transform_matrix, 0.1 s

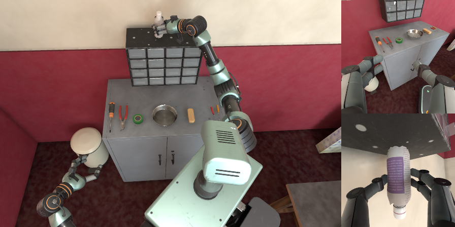R 689 -509 477, 91 0 -42, 0 100 0, 40, tips 0 -27 145, 12 30 146, -12 28 146. L 508 137 199, 27 -86 -44, -96 -28 -5, 62, tips 0 40 146, 12 -38 146, -12 -39 146. Camera 35 195 1167, 33 -43 -84, -76 -65 3
right matrix: -0.425 0.004 0.905 0.689 0.002 1.000 -0.003 -0.509 -0.905 0.000 -0.425 0.477; gripper: 0.040; thumb: 0.000 -0.027 0.145; index: 0.012 0.030 0.146; middle: -0.012 0.028 0.146
left matrix: 0.081 -0.960 0.269 0.508 -0.430 -0.277 -0.859 0.137 0.899 -0.046 -0.435 0.199; gripper: 0.062; thumb: 0.000 0.040 0.146; index: 0.012 -0.038 0.146; middle: -0.012 -0.039 0.146

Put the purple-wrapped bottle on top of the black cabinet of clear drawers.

right matrix: -0.426 0.003 0.905 0.689 0.002 1.000 -0.003 -0.509 -0.905 0.000 -0.426 0.477; gripper: 0.025; thumb: 0.000 0.002 0.132; index: 0.012 0.004 0.138; middle: -0.012 0.003 0.138
left matrix: 0.082 -0.960 0.269 0.508 -0.429 -0.277 -0.860 0.138 0.899 -0.045 -0.435 0.199; middle: -0.012 -0.038 0.146
